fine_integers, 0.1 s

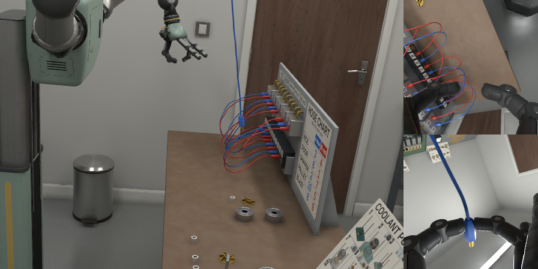R 528 -269 882, 80 58 -16, -51 79 33, 8, tips 0 -15 127, 23 87 141, 0 10 130, -23 78 145. L 407 290 391, 27 -14 -95, -81 49 -30, 26, tips 0 22 129, 23 -101 130, 0 -21 131, -23 -103 129. Base. Camera 428 -1663 818, 4 94 -34, 100 -1 9
52785,-26886,88161,-2580,17678,7131,776,0,-1536,12723,2303,8698,14128,0,1010,12988,-2303,7793,14524,40657,29050,39055,-14520,25704,-3885,2562,0,2249,12933,2303,-10133,13039,0,-2083,13080,-2303,-10276,12908,0,0,0

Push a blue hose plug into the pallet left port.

52428,-24395,86671,-2742,17705,7088,0,0,99,11481,2303,8670,14146,0,-1165,11759,-2303,7787,14529,40569,30196,37296,-14897,25589,-3619,2568,0,2246,12939,2303,-10309,12945,0,-2088,13074,-2303,-10278,12921,-9,2,0
